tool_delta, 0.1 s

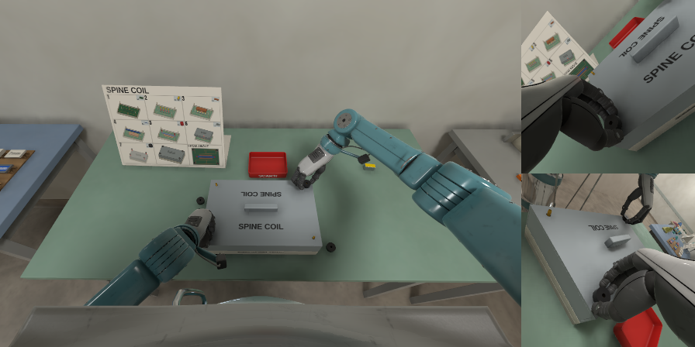R 149 563 381, 0 100 0, -92 0 -39, 24, tips 16 26 125, 23 67 125, 6 65 125. L -145 564 207, 0 100 0, 1 0 -100, 24, tips 14 -26 124, 24 -64 126, 6 -66 126. Base. Head 0 53. Camera 667, 0 80 60, 100 0 0

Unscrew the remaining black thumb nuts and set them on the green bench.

R501500501501500550508t500496500i500505500m500506500 L499500500499500550509t501505500i500494500m500495499 B500500500
